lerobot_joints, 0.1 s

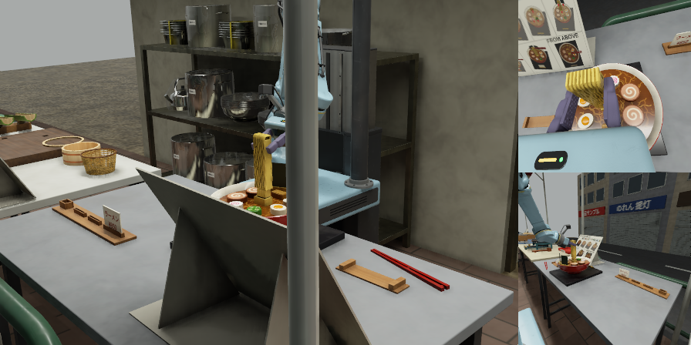R joints -61 18 -9 121 -119 53 -56, 478 331 223, 93 4 -38, 4 -100 0, 35. Torso joints 450. Base. Camera 1310 1266 540, -64 -71 -29, -74 67 -3
{"j1.pos": -61.0, "j2.pos": 18.3, "j3.pos": -9.1, "j4.pos": 121.2, "j5.pos": -118.8, "j6.pos": 53.1, "j7.pos": -56.1, "grip.pos": 49, "t1.pos": 450.1, "forward.pos": 0.0, "left.pos": 0.0, "turn_left.pos": 0.0}

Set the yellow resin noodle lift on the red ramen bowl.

{"j1.pos": -61.0, "j2.pos": 18.9, "j3.pos": -9.0, "j4.pos": 121.5, "j5.pos": -119.7, "j6.pos": 53.4, "j7.pos": -54.9, "grip.pos": 25, "t1.pos": 450.1, "forward.pos": 0.0, "left.pos": -0.1, "turn_left.pos": 0.0}
